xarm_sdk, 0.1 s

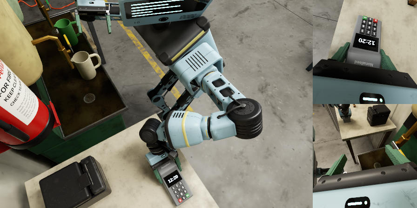R 395 -95 280, 30 79 -54, 95 -20 24, 110. L 400 527 31, 0 66 -75, 100 0 0, 80. Camera 520 635 838, -25 -44 -86, -86 51 -1
right.set_servo_cartesian([394.9, -94.7, 280.2, 155.7, -53.9, 98.2])
right.set_gripper_position(850)
left.set_servo_cartesian([400.1, 526.8, 30.9, -179.9, -41.4, 89.9])
left.set_gripper_position(617)

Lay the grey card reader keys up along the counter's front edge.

right.set_servo_cartesian([395.1, -94.6, 280.1, 155.7, -53.9, 98.2])
left.set_servo_cartesian([400.2, 527.0, 30.0, -179.9, -41.4, 89.9])
left.set_gripper_position(764)
